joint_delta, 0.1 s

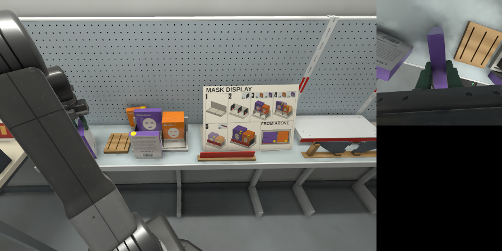R joints -6 38 75 0 67 19, 601 -7 143, 0 0 -100, -22 -98 0, 24. Torso joints 385. Base. Head -36 42. Camera -101 -49 653, 60 -43 -67, -59 -81 0

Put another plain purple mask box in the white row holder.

R500500499500502500476 B500500500
